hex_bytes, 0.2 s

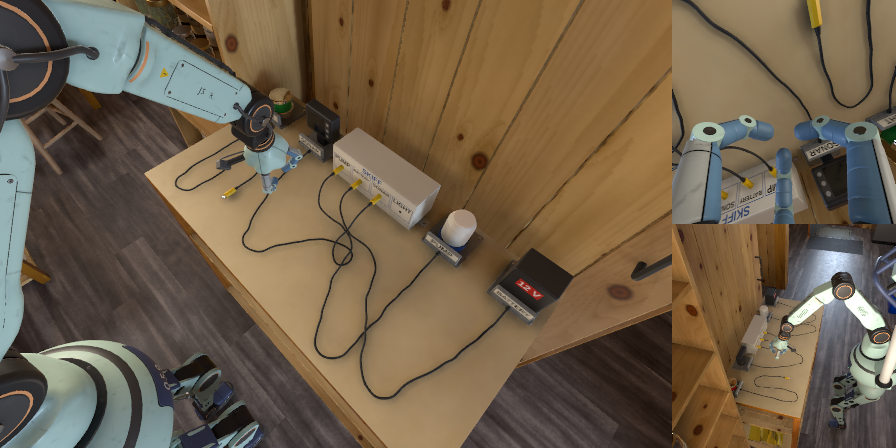R -132 624 528, 6 97 26, 12 -26 96, 27, tips 0 -21 133, 19 10 133, -19 11 132. Base. Camera 1553, 1 85 53, 100 -1 0

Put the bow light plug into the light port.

8D980782B92D945570CF4800800800800800800800800800800800800
